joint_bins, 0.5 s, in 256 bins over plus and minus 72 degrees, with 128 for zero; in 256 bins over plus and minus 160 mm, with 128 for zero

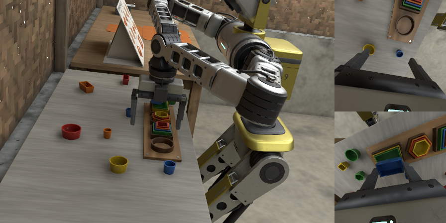R joints 104 26 -102 127 -84 78 -73, 295 -55 86, 1 0 -100, 13 99 0, 69. L joints 104 77 -93 130 -81 96 -37, 320 292 131, 0 0 -100, -100 0 0, 110. Torso joints 334. Base. Camera 399 1233 581, -10 -91 -40, -99 5 14

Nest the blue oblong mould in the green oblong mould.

129 127 126 131 128 126 121 151 128 128 128 128 128 128 128 254 128 128 128 128
